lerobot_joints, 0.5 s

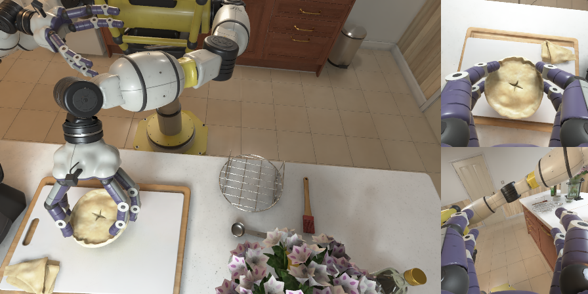R joints 44 59 -13 144 110 -42 99, 442 -117 265, 21 97 -7, 95 -22 -24, 202, tips 29 -117 235, 29 116 235, -29 116 235, -29 -116 235. L joints 104 -4 -82 45 -113 82 -38, 1027 -30 124, 57 3 -82, 6 -100 0, 89, tips 29 65 236, 29 -49 235, -29 -85 235, -29 85 235. Torso joints 459. Camera 1277 244 866, -57 7 -82, 0 100 8
{"right_j1.pos": 43.8, "right_j2.pos": 59.0, "right_j3.pos": -13.5, "right_j4.pos": 143.5, "right_j5.pos": 110.0, "right_j6.pos": -41.8, "right_j7.pos": 99.0, "right_grip.pos": 100, "right_thumb_x.pos": 29.5, "right_thumb_y.pos": -116.6, "right_thumb_z.pos": 234.6, "right_index_x.pos": 29.5, "right_index_y.pos": 116.4, "right_index_z.pos": 234.7, "right_middle_x.pos": -29.5, "right_middle_y.pos": 116.4, "right_middle_z.pos": 234.7, "right_ring_x.pos": -29.5, "right_ring_y.pos": -116.4, "right_ring_z.pos": 234.7, "left_j1.pos": 103.7, "left_j2.pos": -3.8, "left_j3.pos": -82.3, "left_j4.pos": 44.7, "left_j5.pos": -112.7, "left_j6.pos": 82.5, "left_j7.pos": -38.4, "left_grip.pos": 44, "left_thumb_x.pos": 29.5, "left_thumb_y.pos": 64.7, "left_thumb_z.pos": 235.8, "left_index_x.pos": 29.5, "left_index_y.pos": -49.5, "left_index_z.pos": 234.9, "left_middle_x.pos": -29.5, "left_middle_y.pos": -85.2, "left_middle_z.pos": 235.2, "left_ring_x.pos": -29.5, "left_ring_y.pos": 85.2, "left_ring_z.pos": 235.3, "t1.pos": 459.4}

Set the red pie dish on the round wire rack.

{"right_j1.pos": 43.7, "right_j2.pos": 59.1, "right_j3.pos": -13.4, "right_j4.pos": 143.6, "right_j5.pos": 110.0, "right_j6.pos": -41.7, "right_j7.pos": 99.0, "right_grip.pos": 100, "right_thumb_x.pos": 29.5, "right_thumb_y.pos": -116.6, "right_thumb_z.pos": 234.7, "right_index_x.pos": 29.5, "right_index_y.pos": 116.3, "right_index_z.pos": 234.7, "right_middle_x.pos": -29.5, "right_middle_y.pos": 116.3, "right_middle_z.pos": 234.7, "right_ring_x.pos": -29.5, "right_ring_y.pos": -116.3, "right_ring_z.pos": 234.7, "left_j1.pos": 105.6, "left_j2.pos": -1.8, "left_j3.pos": -81.3, "left_j4.pos": 47.4, "left_j5.pos": -111.3, "left_j6.pos": 85.1, "left_j7.pos": -38.3, "left_grip.pos": 55, "left_thumb_x.pos": 29.5, "left_thumb_y.pos": 73.8, "left_thumb_z.pos": 235.8, "left_index_x.pos": 29.5, "left_index_y.pos": -62.4, "left_index_z.pos": 235.9, "left_middle_x.pos": -29.5, "left_middle_y.pos": -62.3, "left_middle_z.pos": 235.2, "left_ring_x.pos": -29.5, "left_ring_y.pos": 61.2, "left_ring_z.pos": 235.2, "t1.pos": 459.5}
